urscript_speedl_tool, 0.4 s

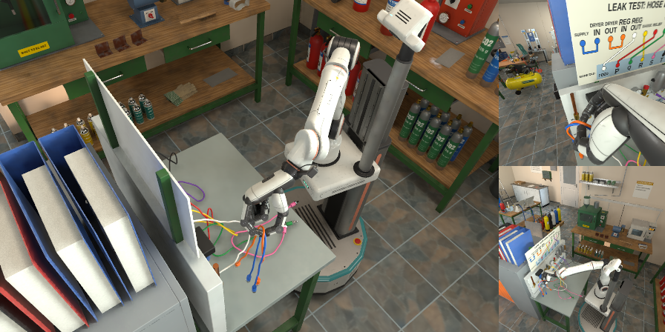R 54 997 573, 1 77 -64, -100 0 -2, 0, tips 24 54 154, 26 75 157, 9 64 89, -15 61 79, -31 59 72. Base. Camera 1409, 1 77 64, 100 -1 0

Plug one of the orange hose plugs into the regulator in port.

speedl(in_tool([0.002, 0.005, -0.003, 0.00, 0.00, -0.01]), a=5)
rq_move(254)
set_thumb([0.000, 0.000, 0.000])
set_index([0.000, 0.000, 0.000])
set_middle([0.000, 0.000, 0.000])
set_ring([0.000, 0.000, 0.000])
set_little([0.000, 0.000, 0.000])
set_base([0.000, 0.000, 0.000])
